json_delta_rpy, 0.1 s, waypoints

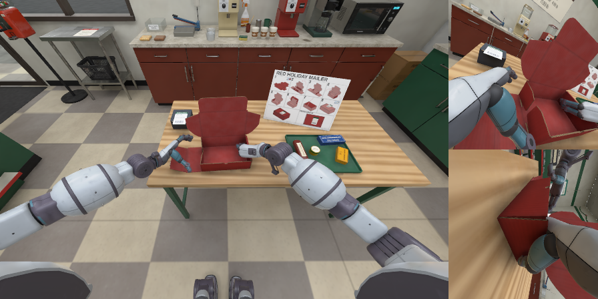R 688 -121 29, 79 -2 -62, 0 100 -3, 3, tips 20 44 152, 30 68 152, 7 68 154. L 615 162 66, 8 -85 -51, -99 -10 1, 119, tips 22 44 130, 30 -160 130, 6 -160 131. Base. Head 0 52. Camera 135 0 716, 62 0 -79, 0 -100 0

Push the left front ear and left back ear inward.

{"right": {"position": {"x": 0.2, "y": -0.9, "z": -5.9}, "rotation": {"roll": 0.1, "pitch": -0.6, "yaw": 0.1}, "grip": 0.00, "thumb": {"thumb_x": 6.6, "thumb_y": 34.9, "thumb_z": -15.1}, "index": {"index_x": -1.7, "index_y": -15.4, "index_z": -7.3}, "middle": {"middle_x": 0.1, "middle_y": -15.1, "middle_z": -7.3}}, "left": {"position": {"x": 4.6, "y": -13.0, "z": -3.0}, "rotation": {"roll": -4.3, "pitch": -0.4, "yaw": -0.9}, "thumb": {"thumb_x": 0.0, "thumb_y": 0.4, "thumb_z": -0.2}, "index": {"index_x": -0.1, "index_y": -0.4, "index_z": 0.0}, "middle": {"middle_x": 0.1, "middle_y": -0.2, "middle_z": -0.1}}, "base": {"forward": 0.1, "left": -0.2, "turn_left": 0.0}, "head": {"pan": 0.2, "tilt": -0.1}}
